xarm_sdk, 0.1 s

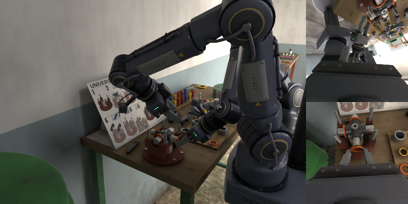R 340 129 936, 71 1 -71, 1 -100 0, 40. L 312 244 1094, -32 -67 -67, 67 -66 33, 44. Base. Camera -25 840 1375, 54 -77 -34, -82 -58 1
right.set_servo_cartesian([340.4, 128.9, 935.9, -179.8, -44.9, 0.5])
right.set_gripper_position(306)
left.set_servo_cartesian([312.2, 244.2, 1094.2, 153.7, 41.5, 27.5])
left.set_gripper_position(341)
base.move(0.0, 0.0, 0.0)

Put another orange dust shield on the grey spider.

right.set_servo_cartesian([345.3, 128.3, 935.9, -179.7, -44.9, 0.4])
right.set_gripper_position(4)
left.set_servo_cartesian([312.3, 243.9, 1094.2, 153.8, 41.4, 27.5])
base.move(0.1, 0.1, 0.0)
